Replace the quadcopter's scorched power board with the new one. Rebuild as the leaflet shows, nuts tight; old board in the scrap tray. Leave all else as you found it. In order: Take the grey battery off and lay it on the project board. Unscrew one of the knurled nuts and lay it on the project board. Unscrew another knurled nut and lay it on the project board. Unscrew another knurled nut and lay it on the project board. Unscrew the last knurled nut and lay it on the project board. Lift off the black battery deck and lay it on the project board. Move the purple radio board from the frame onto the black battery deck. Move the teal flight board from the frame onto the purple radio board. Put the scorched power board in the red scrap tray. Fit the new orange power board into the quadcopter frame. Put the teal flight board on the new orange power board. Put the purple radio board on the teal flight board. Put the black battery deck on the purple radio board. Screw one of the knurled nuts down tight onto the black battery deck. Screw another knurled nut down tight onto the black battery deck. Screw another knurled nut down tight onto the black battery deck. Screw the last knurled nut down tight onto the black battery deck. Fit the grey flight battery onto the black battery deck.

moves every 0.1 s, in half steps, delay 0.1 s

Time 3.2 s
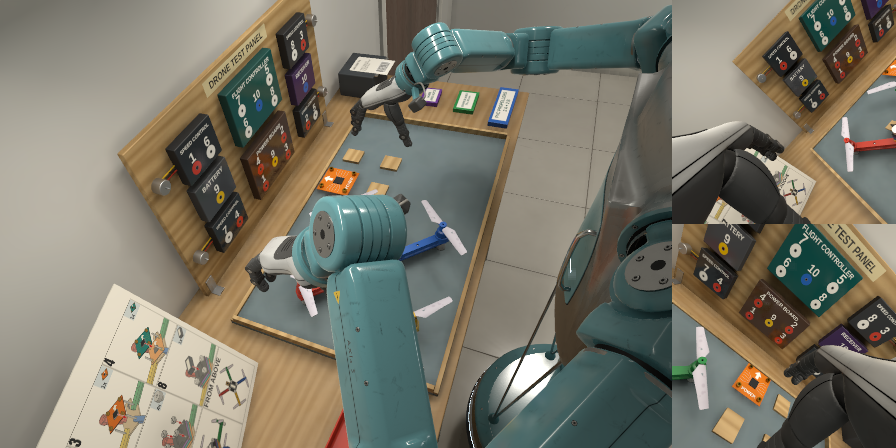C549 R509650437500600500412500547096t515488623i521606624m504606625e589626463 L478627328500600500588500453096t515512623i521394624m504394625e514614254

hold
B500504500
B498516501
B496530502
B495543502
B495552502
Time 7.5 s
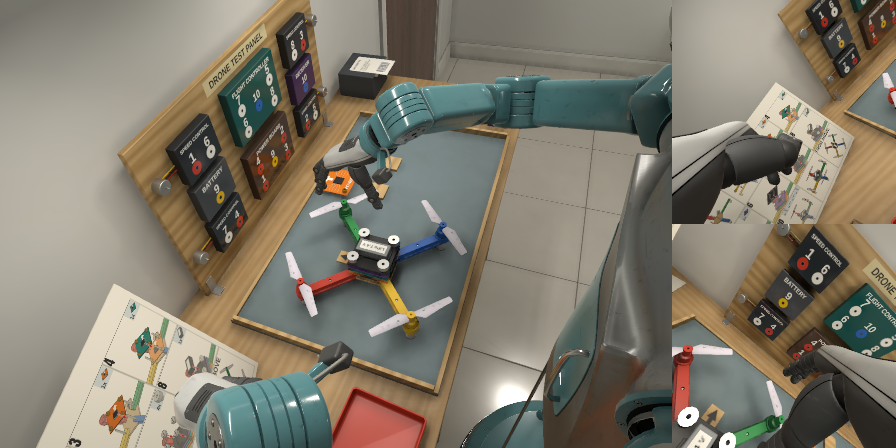C549 R491650395500600500411500546096t515488623i523606624m506606625e571626422 L463627286500600500589500454000t535439587i517446626m505454587e499614212

Lt488515496i500504499
Lt494505497i501504499m500501494
R501500498t500504501i501493501m500496500 L504504508502504501500t498502499i500504499
R504502495t500509501i501492501m500490500 L513510529503514505500t498502499
R506504490500498500500t500511501i500493501m500488500 L523520553507528511500t499501499
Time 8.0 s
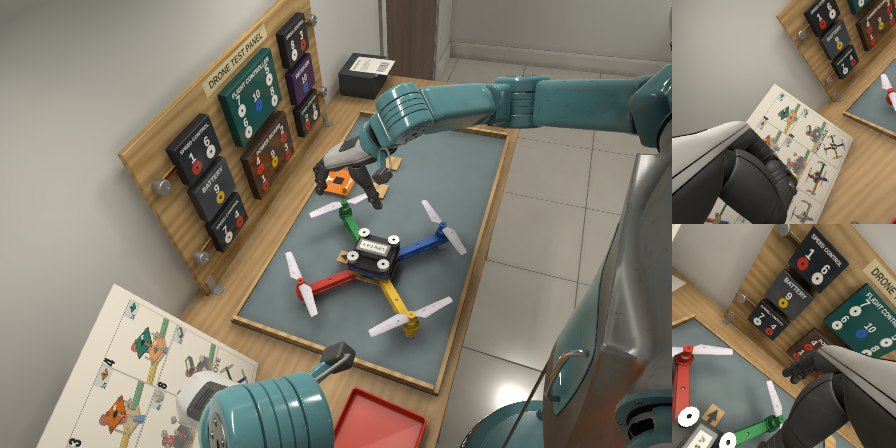C549 R492650395500600500411500546096t515490624i524602625m506604625e571626422 L463627287499600501588501452000t523455582i517451625m506457575e499614212

R510504485t500506500i500495500m500495500 L534532578511544515500t499501498
R514504480500496500500t500505500i500495500m500495500 L541538594514552517500t499500499
R515506476500496500500t500508501m500496500 L545540603517556517500
R516510474500496500500t500502500i500499500m501499500 L545540605520558514500
R519512471500496500500i500499500m501499500 L543542604521558512500
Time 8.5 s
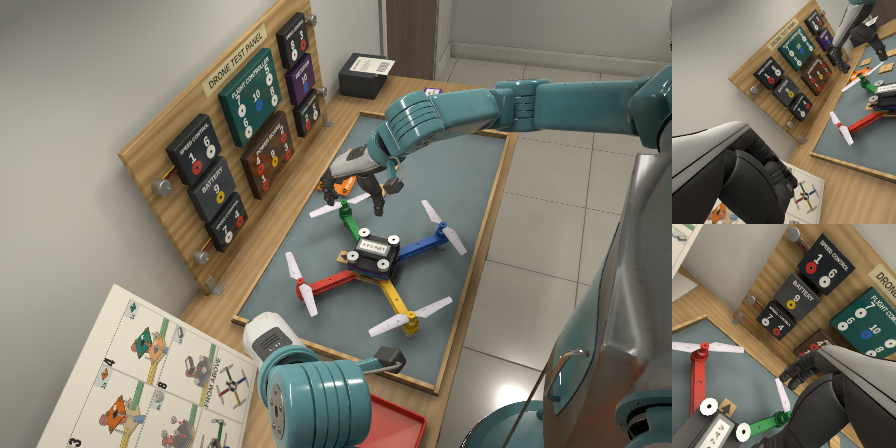C549 R495652389500600500410500543075t515503625i524593625m506593625e572629422 L474637314489598518553521418000t521456580i517452625m506457574e499627220

R519512471500496500500 L543542604522556511500
R517514473500494500500m500499500 L541542604525556508500
R516516474 L541542604525558505500
R515520476498496499500 L538542605526558503500
R512522479 L538542605526556501500
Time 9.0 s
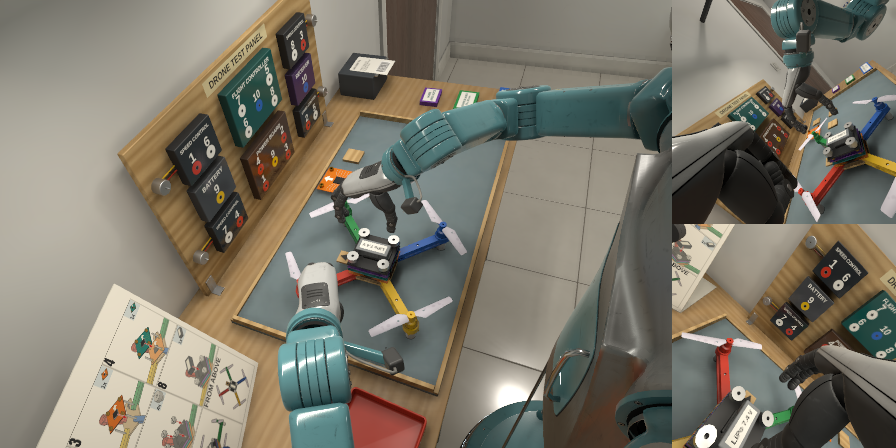C549 R500656382500600500408500539077t515501624i524593625m507593625e573632420 L486648343498591542503542410000t521456580i517452625m506457574e500640235

R509524486500498500500 L536544603525554498500
R506524492500498500500 L534546599521550497500
R503522497 L531548588517540496500
R501518498 L526546571513528497500
R500512500 L523544550506514499500
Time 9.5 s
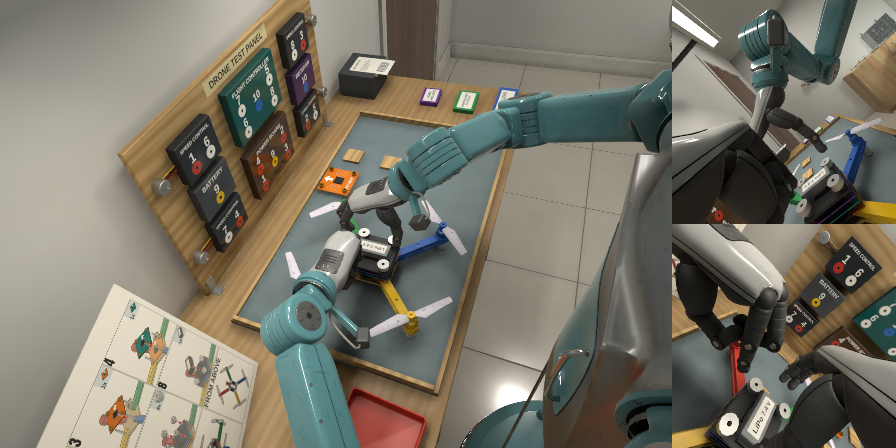C549 R501662380500600500408500538077t515501624i524592625m507593625e575635419 L496660368522581554471558424000t521456580i517452625m506457574e501648260

R500506500 L516534531503504500500
R500502500 L507518514
hold
hold
hold
hold
